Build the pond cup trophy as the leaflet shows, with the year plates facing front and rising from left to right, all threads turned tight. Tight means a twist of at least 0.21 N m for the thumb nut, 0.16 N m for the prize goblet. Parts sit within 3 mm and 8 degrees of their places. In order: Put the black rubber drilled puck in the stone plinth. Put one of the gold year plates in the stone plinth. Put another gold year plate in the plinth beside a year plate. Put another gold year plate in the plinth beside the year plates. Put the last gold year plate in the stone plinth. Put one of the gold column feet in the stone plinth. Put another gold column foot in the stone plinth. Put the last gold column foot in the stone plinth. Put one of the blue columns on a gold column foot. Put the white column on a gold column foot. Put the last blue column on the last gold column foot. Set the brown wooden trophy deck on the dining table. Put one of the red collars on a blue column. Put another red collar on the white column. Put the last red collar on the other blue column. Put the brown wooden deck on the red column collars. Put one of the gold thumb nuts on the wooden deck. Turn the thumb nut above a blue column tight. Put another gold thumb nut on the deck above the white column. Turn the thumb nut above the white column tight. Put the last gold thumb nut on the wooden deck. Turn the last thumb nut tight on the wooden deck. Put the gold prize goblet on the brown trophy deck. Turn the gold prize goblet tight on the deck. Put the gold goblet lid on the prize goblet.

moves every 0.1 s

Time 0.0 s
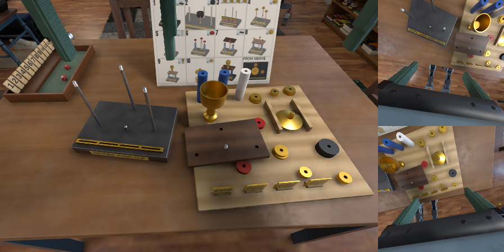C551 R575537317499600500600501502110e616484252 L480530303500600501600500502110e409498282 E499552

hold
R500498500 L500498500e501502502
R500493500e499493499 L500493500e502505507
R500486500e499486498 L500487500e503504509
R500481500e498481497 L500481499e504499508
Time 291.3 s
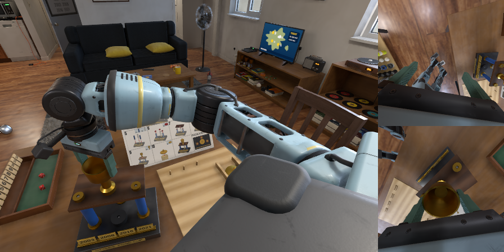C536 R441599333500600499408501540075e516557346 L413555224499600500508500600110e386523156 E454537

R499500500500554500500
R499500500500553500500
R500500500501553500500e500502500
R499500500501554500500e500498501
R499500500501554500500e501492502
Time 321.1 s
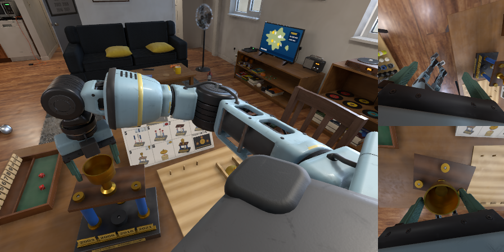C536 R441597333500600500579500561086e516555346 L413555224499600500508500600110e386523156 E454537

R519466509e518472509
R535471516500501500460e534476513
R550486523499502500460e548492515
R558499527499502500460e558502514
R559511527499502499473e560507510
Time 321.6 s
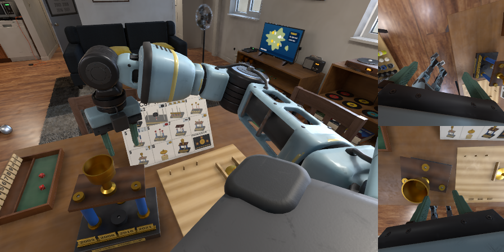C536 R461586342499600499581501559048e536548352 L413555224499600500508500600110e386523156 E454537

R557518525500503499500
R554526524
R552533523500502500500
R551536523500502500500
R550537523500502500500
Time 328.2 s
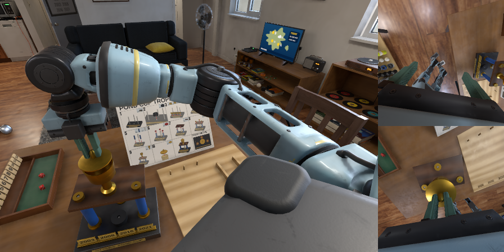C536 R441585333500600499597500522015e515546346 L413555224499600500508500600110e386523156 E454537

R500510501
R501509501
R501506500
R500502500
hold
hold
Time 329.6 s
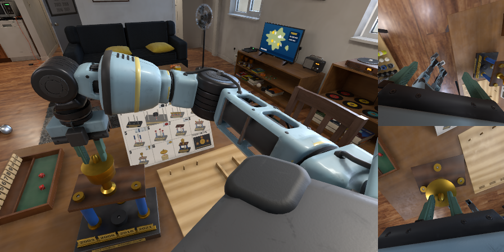C536 R441589333500600500597500523031e516548346 L413555224499600500508500600110e386523156 E454537

hold
R500490500
R502480500e502487500
R514473496e513477504
R529473492e527475509
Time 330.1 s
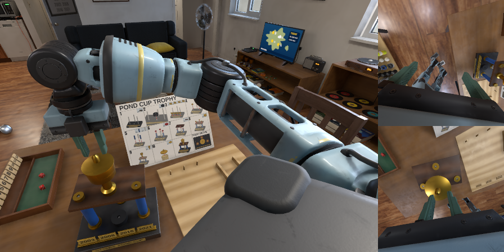C536 R445580332500600500597500523031e518543347 L413555224499600500508500600110e386523156 E454537

R545480488e540478512
R555491485500500500500e549489513
R556497484e549498511
R551500485e542500507
R539500489
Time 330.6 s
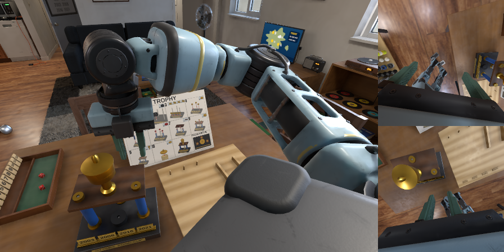C536 R472576325499600500597501523031e540537352 L413555224499600500508500600110e386523156 E454537

R526500492
R513501496
hold
hold
hold
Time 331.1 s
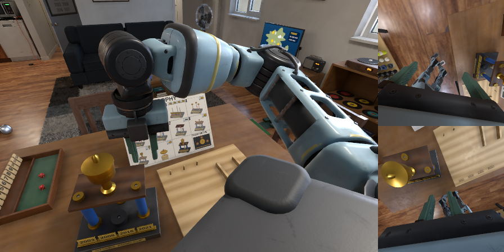C536 R477576323500600500597500523031e547537353 L413555224499600500508500600110e386523156 E454537

hold
hold
hold
hold
hold
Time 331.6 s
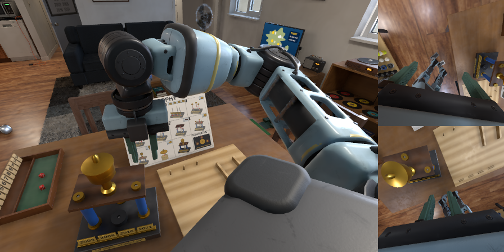C536 R477576323500600500597500523031e546537353 L413555224499600500508500600110e386523156 E454537

hold
hold
hold
hold
hold
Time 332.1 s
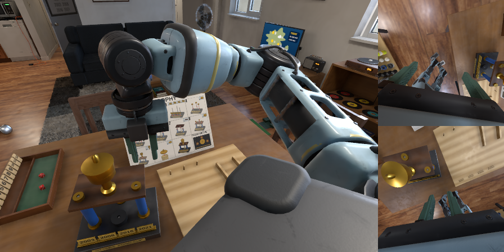C536 R477576323500600500597500523031e546537353 L413555224499600500508500600110e386523156 E454537

done
